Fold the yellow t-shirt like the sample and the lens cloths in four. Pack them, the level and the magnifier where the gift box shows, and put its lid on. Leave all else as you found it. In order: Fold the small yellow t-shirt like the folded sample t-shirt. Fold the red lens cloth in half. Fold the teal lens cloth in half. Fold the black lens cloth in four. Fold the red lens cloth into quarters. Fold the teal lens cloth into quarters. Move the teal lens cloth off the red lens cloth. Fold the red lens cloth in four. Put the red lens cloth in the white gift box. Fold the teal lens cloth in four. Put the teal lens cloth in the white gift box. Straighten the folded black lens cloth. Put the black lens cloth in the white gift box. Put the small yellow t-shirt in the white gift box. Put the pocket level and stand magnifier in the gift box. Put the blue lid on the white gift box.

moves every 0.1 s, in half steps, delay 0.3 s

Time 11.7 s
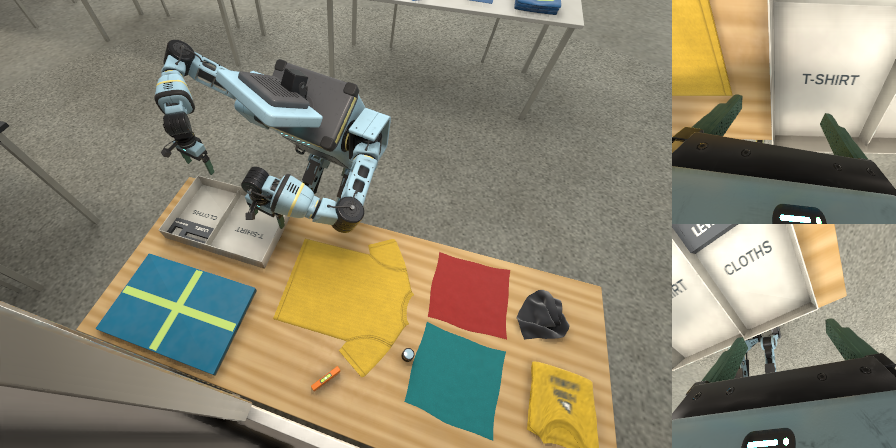C557 R359746476500600501413500550110e347677551 L432754420499600500413500549110e504726406

hold
E509497
E531491
E562481
E595471
E622463
E638458
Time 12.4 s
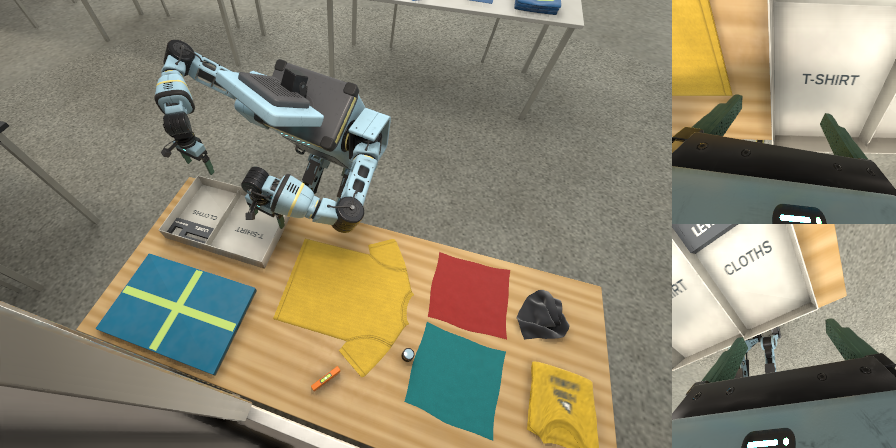C557 R359746476500600501413500550110e347677551 L432754420499600500413500549110e504726406

E643457
E635459
E615466
E584475
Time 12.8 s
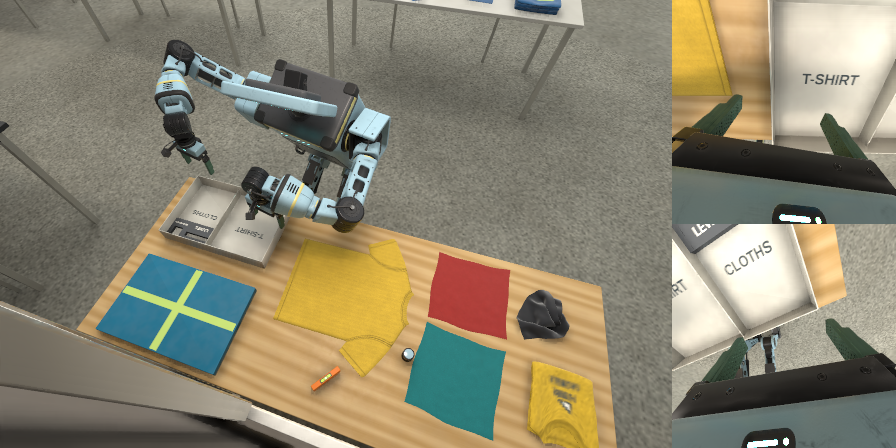C557 R359746476500600501413500550110e347677551 L432754420499600500413500549110e504726406

E549485
hold
hold
hold
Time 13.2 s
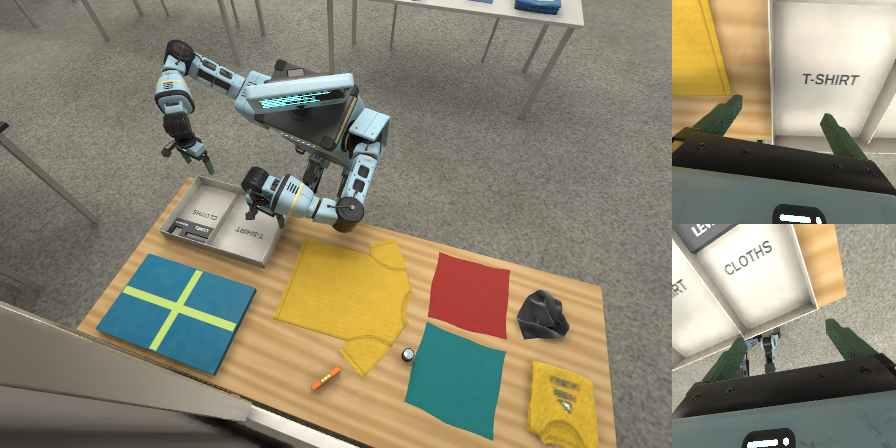C557 R359746476500600501413500550110e347677551 L432754420499600500413500549110e504726406

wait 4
B500501500
B500503500
B499505501
B499506501
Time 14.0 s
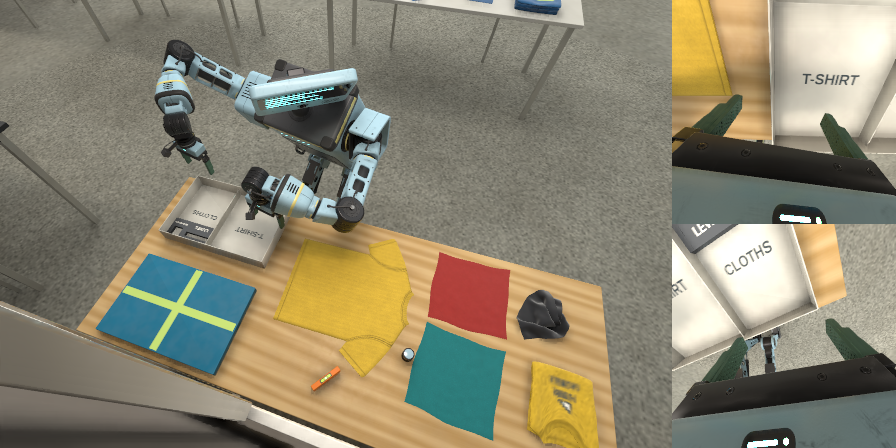C557 R359746476500600501413500550110e347677551 L432754420499600500413500549110e504726406

B499508501
B499510501
B498512502
B498514502
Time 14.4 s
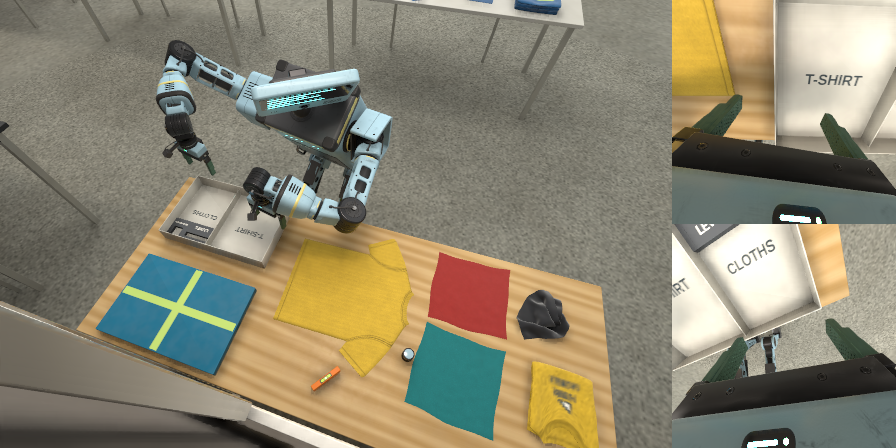C557 R362746475500600501413500549110e349677549 L435754419499600500413500549110e507726405

B498515502
B498517502
B498518503
B498520503
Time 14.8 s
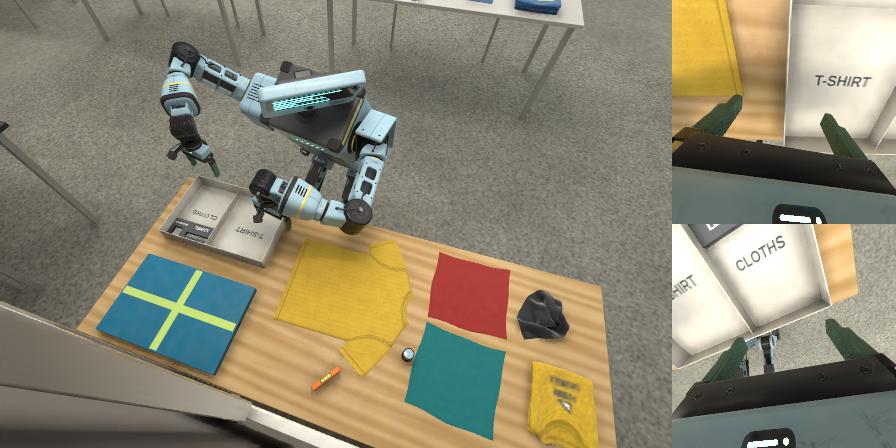C557 R366746473500600501413500549110e353677547 L440754417500600500412500548110e511726403

B497522503
B497524503
B497525503
B497526504
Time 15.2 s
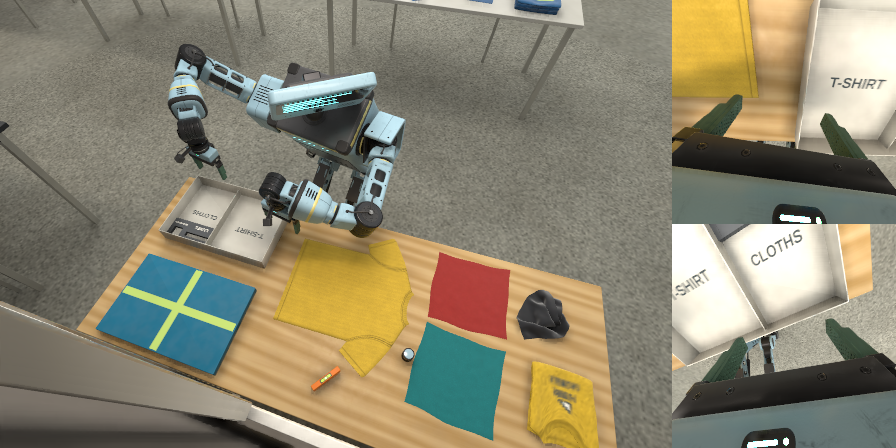C557 R375746468500600501412500548110e363677542 L449754413500600500412500548110e522726399

B496527504
B496528504
B496530504
B496532504
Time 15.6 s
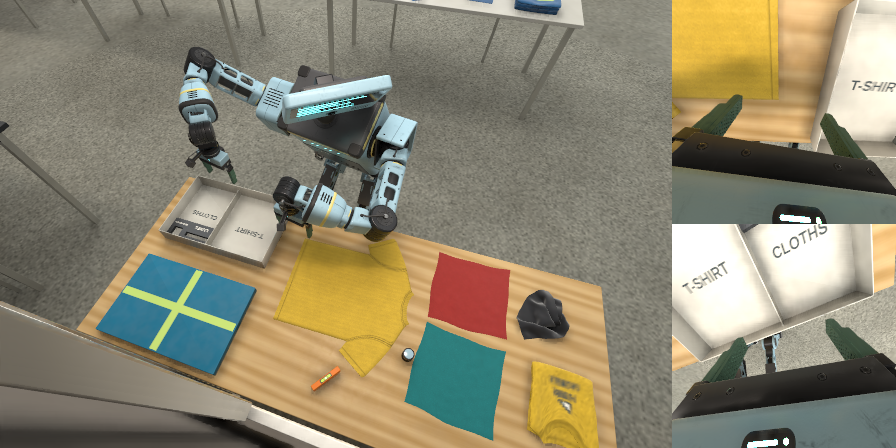C557 R385746464500600501412500547110e371677538 L459754409500600500412500547110e531726397

B496533505
B496534505
B496534505
B495535505
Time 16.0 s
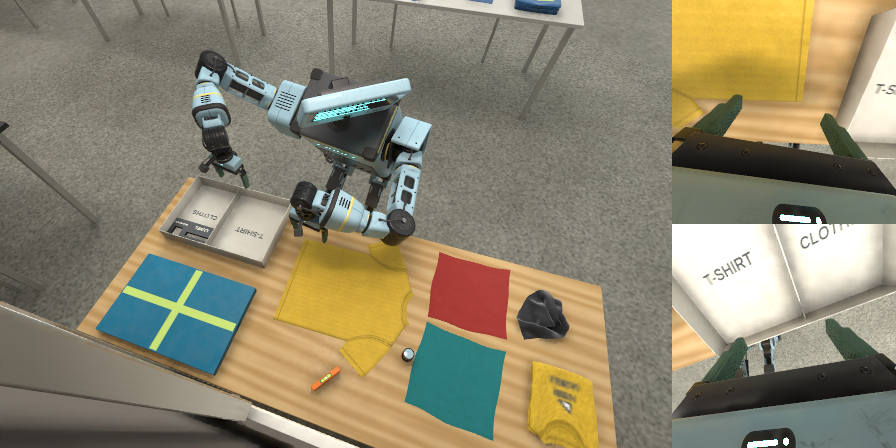C557 R398746458500600501411500546110e383677532 L473754404500600500411500546110e545726392

B495536505
B495537505
B495538505
B495538505
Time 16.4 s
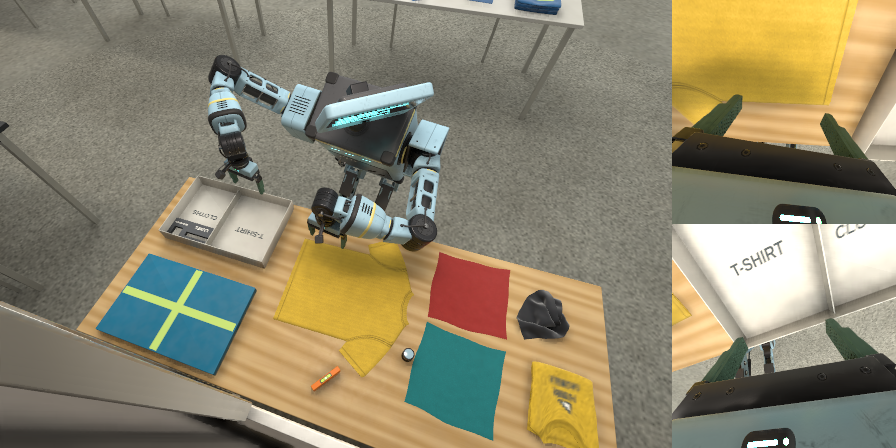C557 R415746450500600501411500545110e401677522 L491754397500600500410500544110e566726386

B495539505
B495540506
B495539506
B495539505
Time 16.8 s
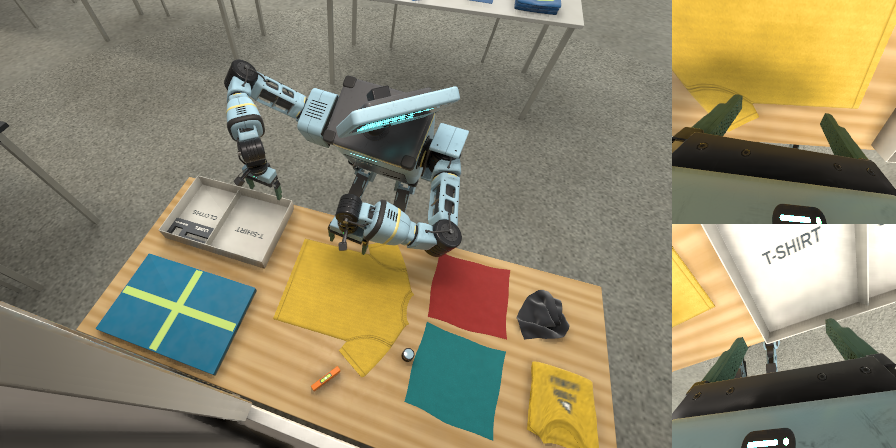C557 R433746443500600501410500543110e417677515 L509754391499600500410500543110e584726381

B495540505
B495541506
B495541506
B495541506
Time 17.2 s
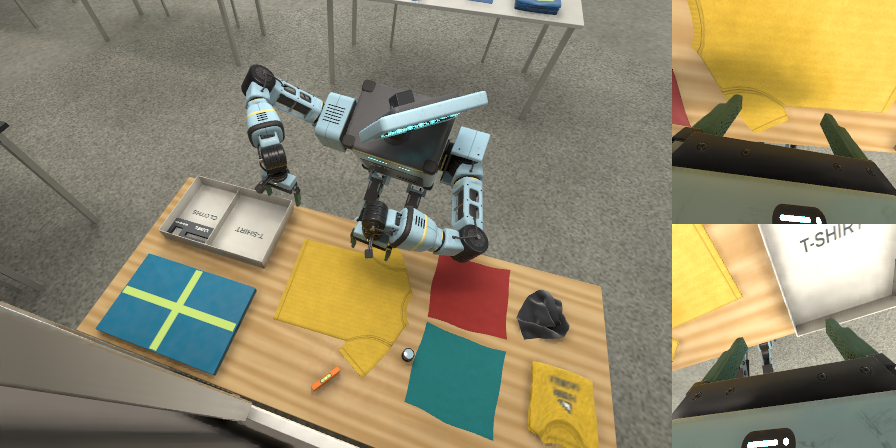C557 R450746435500600501409500542110e434677507 L528754385500600500409500541110e603726377

B495540505
B494540505
B494540505
B495540506
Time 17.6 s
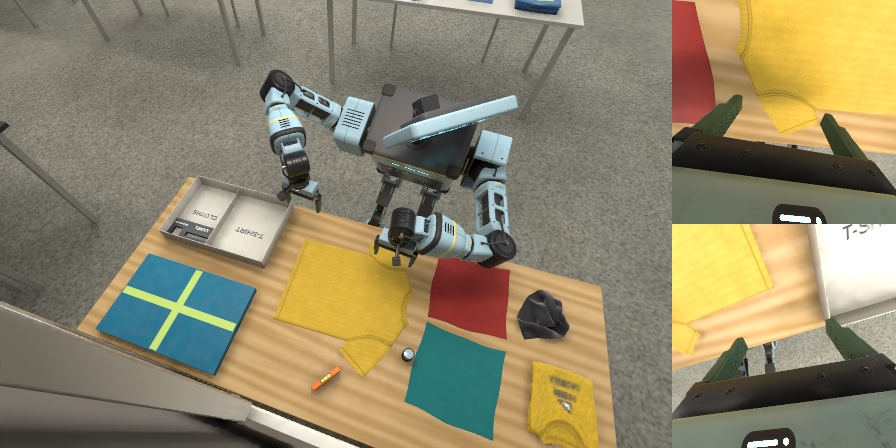C557 R469746428500600501408499540110e451677499 L548754379499600500408500540110e623726372

B495539506
B495538505
B495538505
B495537505
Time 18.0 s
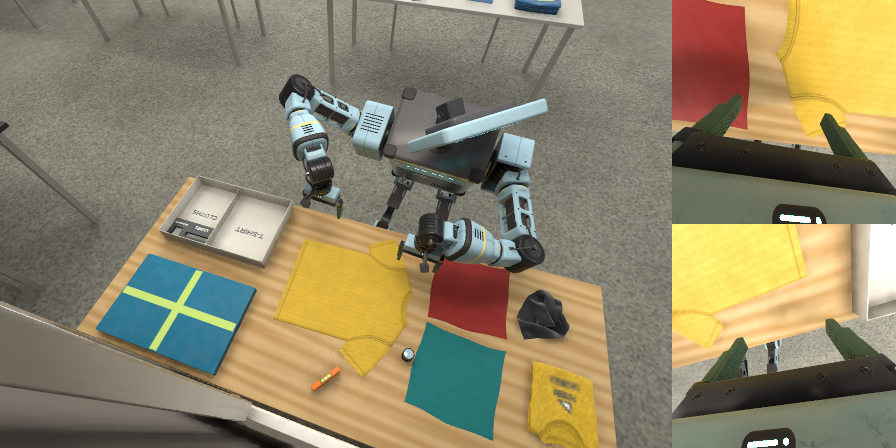C557 R488746421500600501408499539110e468677492 L567754374499600500408500538110e642726368

B495537505
B496536505
B496535505
B496534505
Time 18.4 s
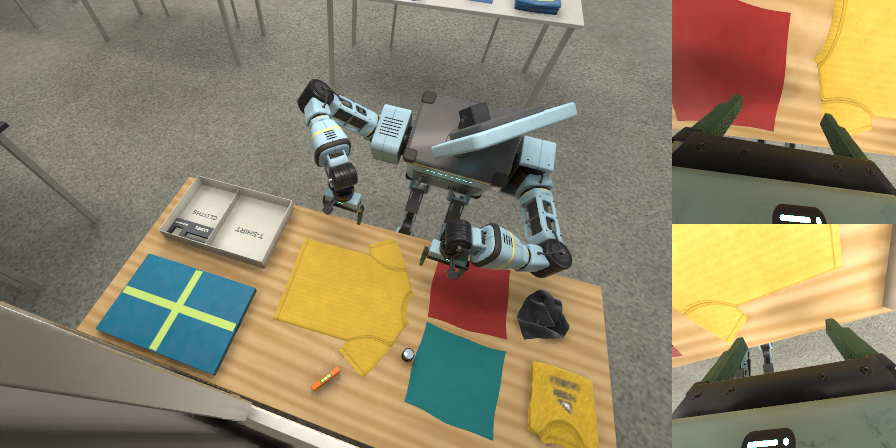C557 R505746415500600501407499537110e484677486 L585754369499600500407500537110e660726364

B496533505
B496532504
B496530504
B496529504
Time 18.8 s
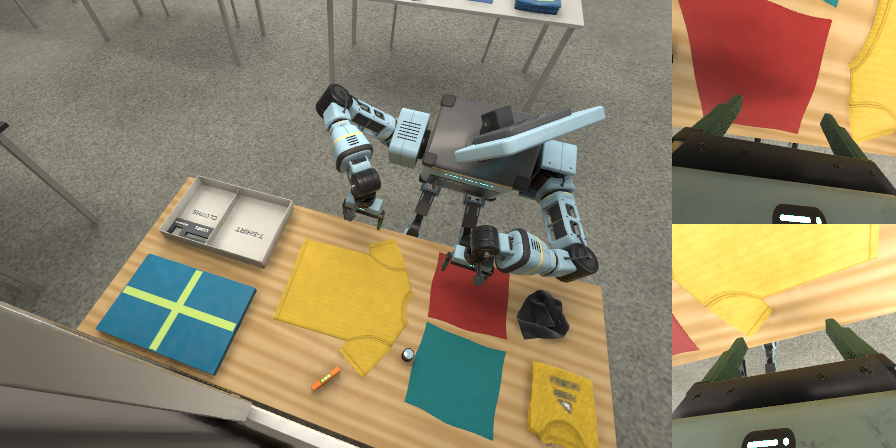C557 R519746410500600501407499536110e495677482 L600754365499600500406500535110e672726362

B496528504
B496527504
B497525504
B497524503
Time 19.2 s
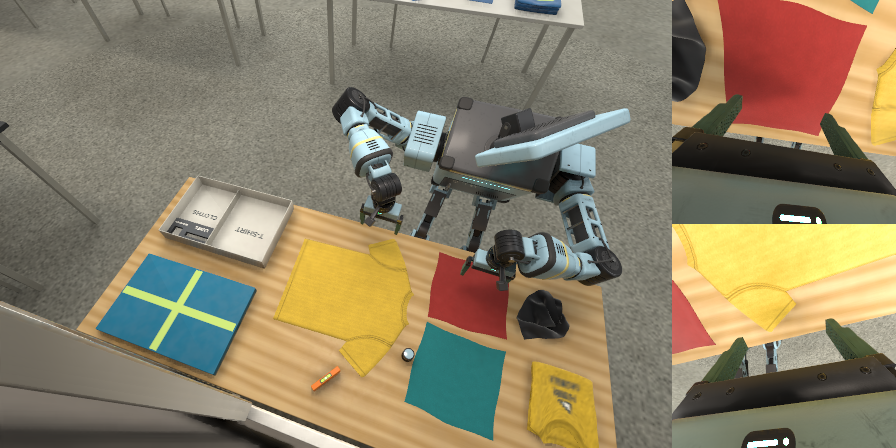C557 R535746405500600501406500535110e512677476 L616754361499600500406500534110e691726359

B497522503
B497521503
B498519503
B498518502
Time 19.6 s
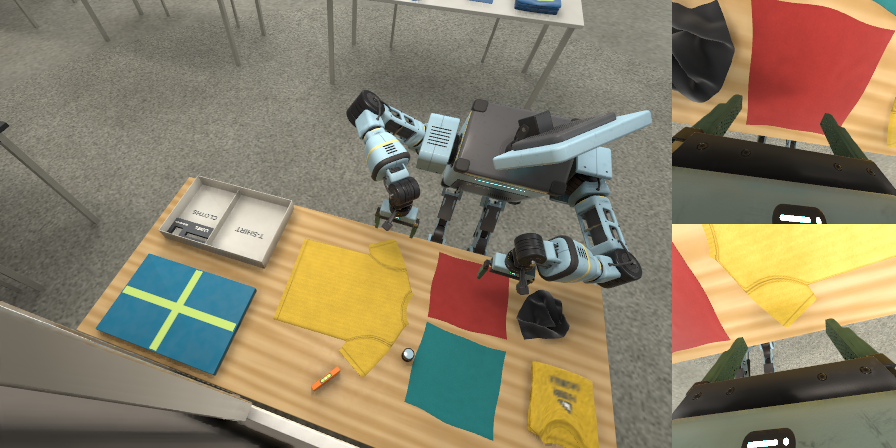C557 R545746402500600501406499534110e520677473 L627754359499600500406500533110e700726357

B498516502
B498514502
B498512502
B499511501
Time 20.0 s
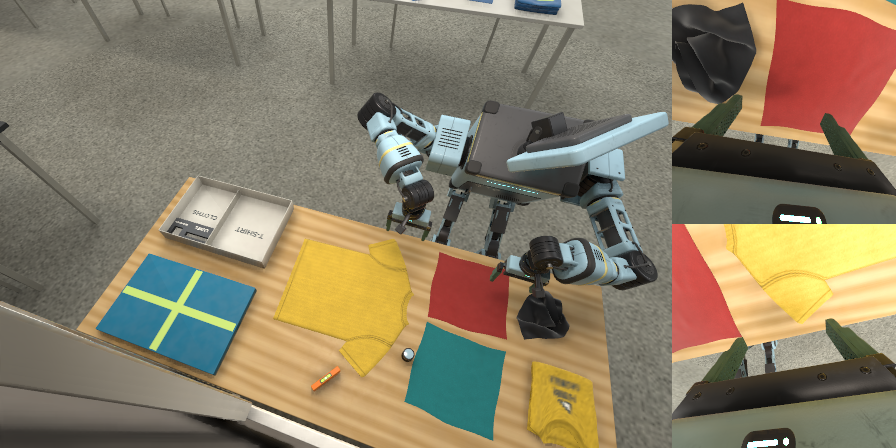C557 R555746399500600501406499533110e529677470 L637754357499600500405500532110e710726356

B499509501
B499507501
B499506501
B500504501
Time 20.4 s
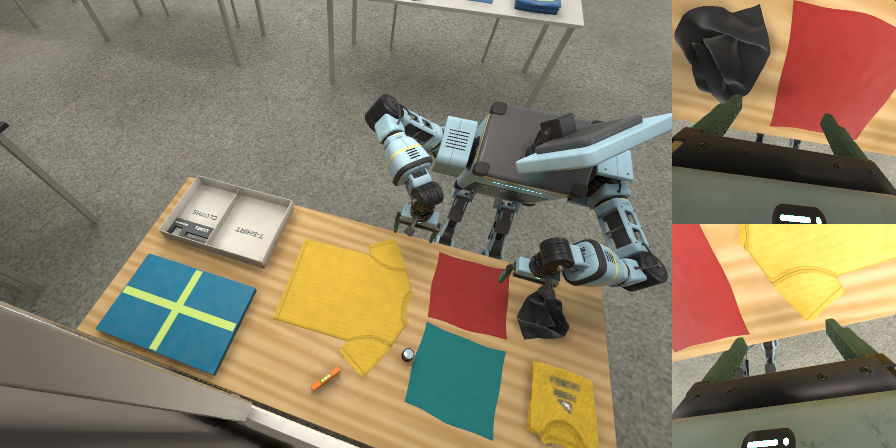C557 R561746398500600500405500532110e534677468 L643754355499600500405500532110e716726355

hold
hold
hold
hold
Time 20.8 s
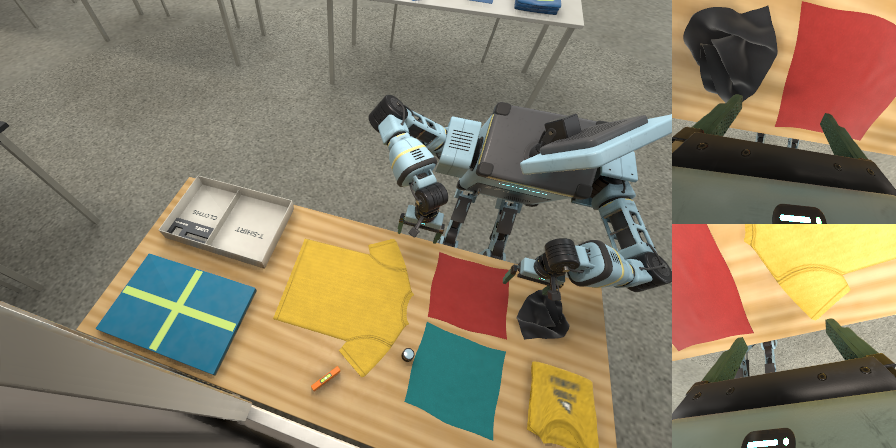C557 R563746397500600500405499532110e537677467 L646754355499600500405500531110e719726355

hold
hold
hold
L506500483497500501500e512486499
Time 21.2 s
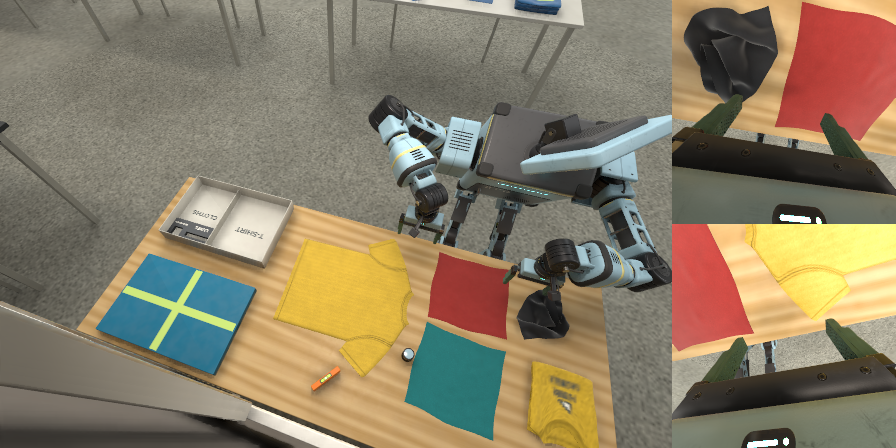C557 R563746397500600500405500532110e537677467 L646754355500600500405500531110e719726354

L517500462e530470499
L525498441495500502500e536458500
L532498424492500503500e541448503
L535498417492500503500e537468503
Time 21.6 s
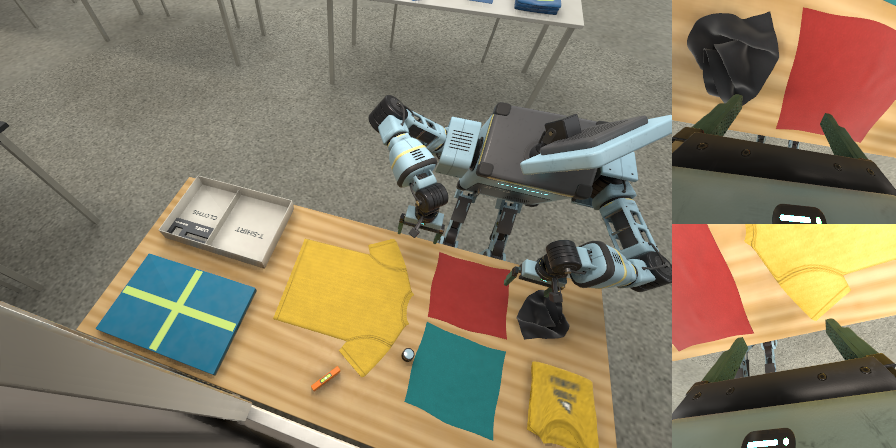C557 R563746397500600500405500532110e537677467 L647754352499600499405500531110e720725354

L535496417492500503500e526486502
L535500419492500503500
L534496416492500503500
L533498418492500503500
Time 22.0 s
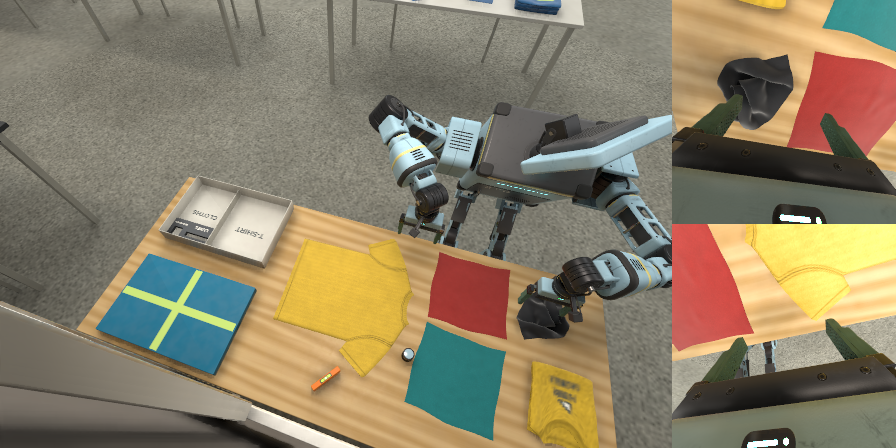C557 R563746397500600501405500532110e537677467 L654754336498600494405500532110e728717355

L534498416490500502500
L535498419490500502500
L535498419492500503500
L533498418492500503500
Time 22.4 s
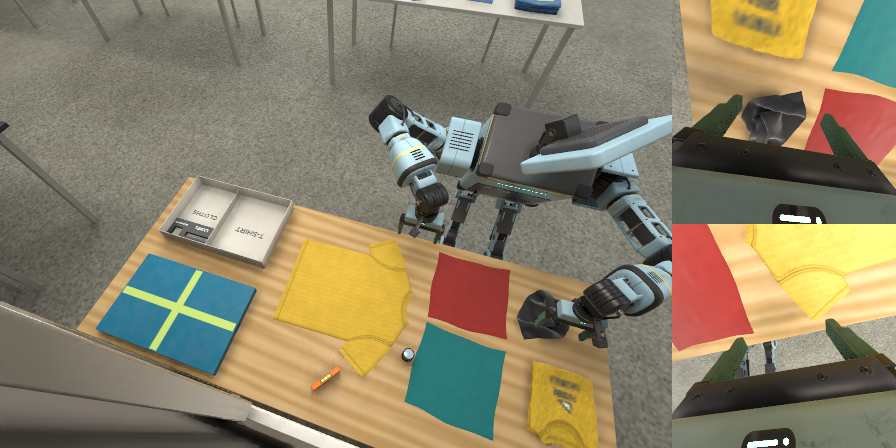C557 R563746396500600500405500532110e537677467 L661753317495599488405499532110e732717355

L533498418490500502500e493492501
L533498418490500502500e483496498
L532496420492500503500
L526500435492500503500
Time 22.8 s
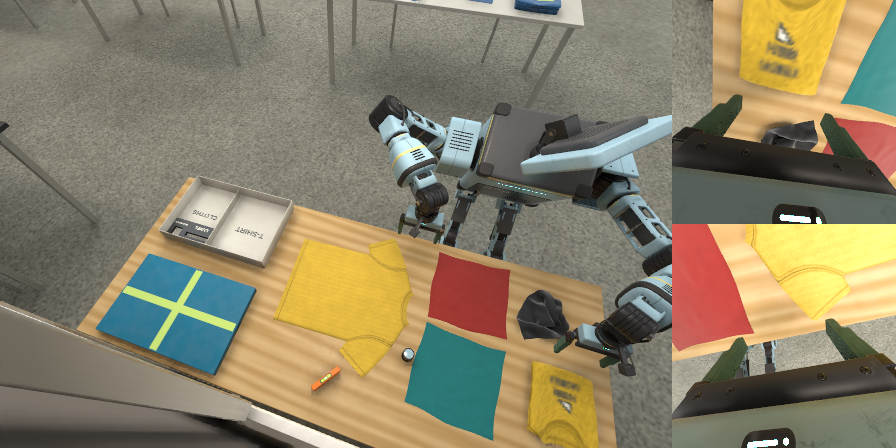C557 R563746396500600500405500532110e537677467 L668752299494598482405500532110e732717355

L518500455
L509498478
L500498491
hold
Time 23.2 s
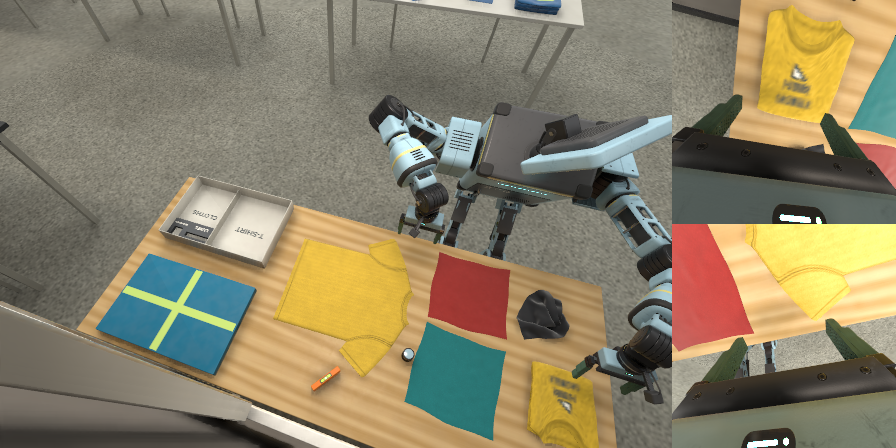C557 R563746396500600501405499532110e537677467 L675752283492597476405500532110e726716355

hold
E498500
E482502
E452506
E418509
